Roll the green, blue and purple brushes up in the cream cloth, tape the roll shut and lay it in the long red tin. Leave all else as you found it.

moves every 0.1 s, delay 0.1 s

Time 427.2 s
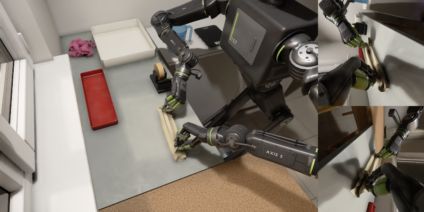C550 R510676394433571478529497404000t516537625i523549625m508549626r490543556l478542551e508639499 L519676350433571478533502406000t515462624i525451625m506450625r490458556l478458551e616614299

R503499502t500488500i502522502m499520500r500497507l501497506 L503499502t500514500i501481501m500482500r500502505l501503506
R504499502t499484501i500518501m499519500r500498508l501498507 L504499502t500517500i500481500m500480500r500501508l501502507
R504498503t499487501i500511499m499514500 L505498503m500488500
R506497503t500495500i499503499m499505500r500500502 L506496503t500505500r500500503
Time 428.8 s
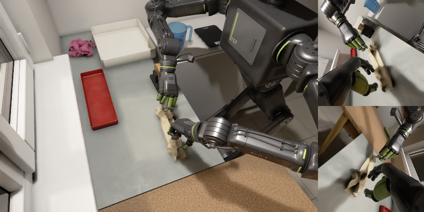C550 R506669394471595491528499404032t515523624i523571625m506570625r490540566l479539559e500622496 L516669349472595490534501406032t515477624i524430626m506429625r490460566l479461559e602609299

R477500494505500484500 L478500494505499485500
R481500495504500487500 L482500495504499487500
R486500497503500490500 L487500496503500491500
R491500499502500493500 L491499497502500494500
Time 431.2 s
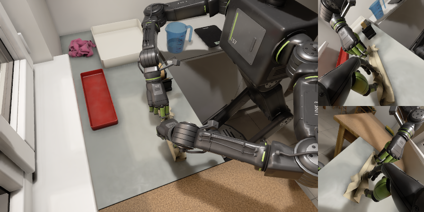C550 R505675390500600500528500404032t515523624i523571625m506570625r490540566l479539559e500624488 L513676356499600500535500406032t515477624i524430626m506429625r490460566l479461559e586612303

R512501505 L513504506
R511498505 L511501504
R508493506 L510493502
R504489507 L508486499e507491497
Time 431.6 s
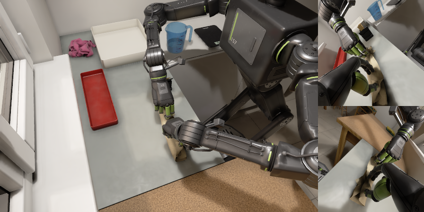C550 R510676391500600500528500404032t515523624i523571625m506570625r490540566l479539559e500624489 L518676358500600500535500406032t515477624i524430626m506429625r490460566l479461559e589612302

R500486509 L505484494
R499488509 L502488494
L500494497
hold
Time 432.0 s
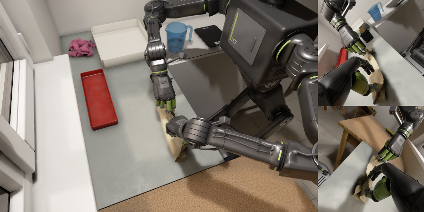C550 R510671394500600500528500404032t515523624i523571625m506570625r490540566l479539559e500622492 L521671356500600500535500406032t515477624i524430626m506429625r490460566l479461559e592609300

hold
hold
hold
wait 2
R500499501
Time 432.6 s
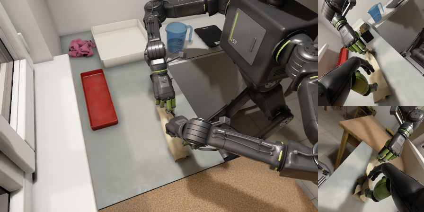C550 R510671395500600500528500404032t515523624i523571625m506570625r490540566l479539559e500622493 L520671355500600500535500406032t515477624i524430626m506429625r490460566l479461559e592609300

hold
R497499498
R489498491
R484501487
R485508488e499501485
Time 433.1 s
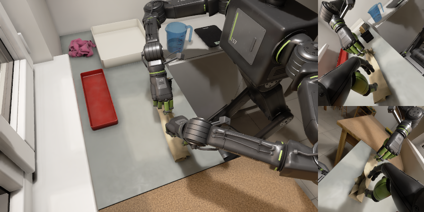C550 R507671392500600500528500404032t515523624i523571625m506570625r490540566l479539559e500622491 L520671355500600500535500406032t515477624i524430626m506429625r490460566l479461559e592609300

R493513493
R503510499
R511506505
R514501506
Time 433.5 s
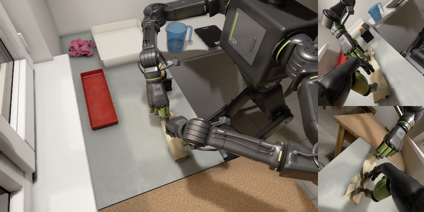C550 R505675389500600500528500404032t515523624i523571625m506570625r490540566l479539559e500623487 L520671355500600500535500406032t515477624i524430626m506429625r490460566l479461559e592609300

R515500506
R515500506
R514501506
R514501506
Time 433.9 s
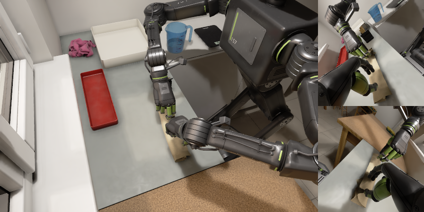C550 R511676391500600500528500404032t515523624i523571625m506570625r490540566l479539559e500624489 L520671355500600500535500406032t515477624i524430626m506429625r490460566l479461559e592609300

R514501506
R514501505
R509496504
R500487503
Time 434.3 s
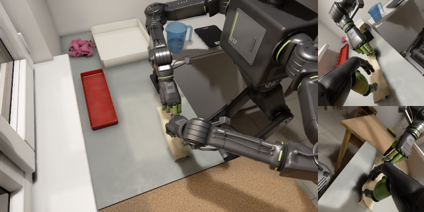C550 R517677393500600500528500404032t515523624i523571625m506570625r490540566l479539559e501625491 L520671355500600500535500406032t515477624i524430626m506429625r490460566l479461559e592609300

R492482502
R487486502
R487492502
R493496501
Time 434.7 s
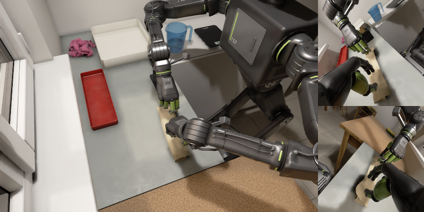C550 R513671394500600500528500404032t515523624i523571625m506570625r490540566l479539559e500622492 L520671355500600500535500406032t515477624i524430626m506429625r490460566l479461559e592609300

hold
hold
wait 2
R501508497 L501507507
R502517493e500505491 L500516512
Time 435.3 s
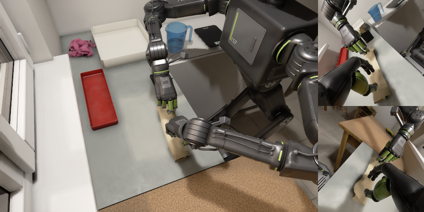C550 R512671393500600500528500404032t515523624i523571625m506570625r490540566l479539559e500622492 L520671355500600500535500406032t515477624i524430626m506429625r490460566l479461559e592609300

R501518494e501507492 L499518510
R498513497 L497513503
R494507498 L494507499
R491503498 L491502498
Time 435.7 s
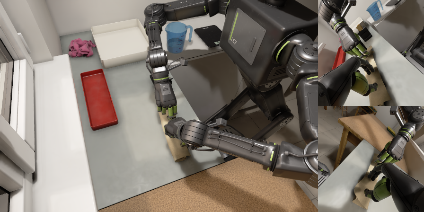C550 R512678391500600500528500404032t515523624i523571625m506570625r490540566l479539559e500625489 L520678358500600500535500406032t515477624i524430626m506429625r490460566l479461559e590612301

R489499497 L488499498
R488499497 L487499497
R488499497 L487500497
R488499497 L489499497
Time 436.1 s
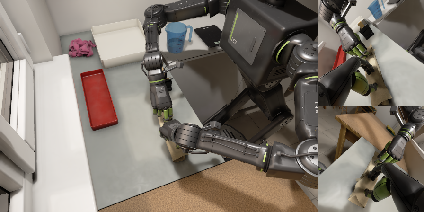C550 R507679389500600500528500404032t515523624i523571625m506570625r490540566l479539559e500625487 L515679357501600500535500406032t515477624i524430626m506429625r490460566l479461559e586613303

R490496498 L491495497
R491492499 L492489496
R490485505 L495484487
R488481512 L499481479
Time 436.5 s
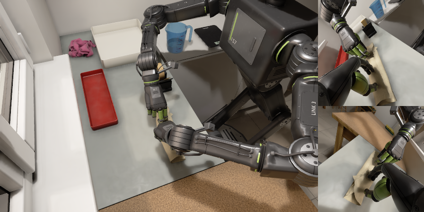C550 R502677388500600500528500404032t515523624i523571625m506570625r490540566l479539559e500625485 L510677355501600500535500406032t515477624i524430626m506429625r490460566l479461559e583613304

R488482515 L501483478
R491487513 L501488483e504494498
R495493508 L501494491e501494499
Le499497500
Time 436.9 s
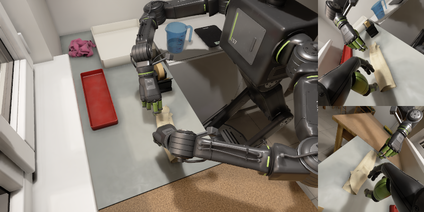C550 R497671393500600500528500404032t515523624i523571625m506570625r490540566l479539559e499621490 L510671346500600500535500406032t515477624i524430626m506429625r490460566l479461559e586610302

L501499501
hold
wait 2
Rt500499500i500501500m500499499
Rt500492502i499510502m500491494
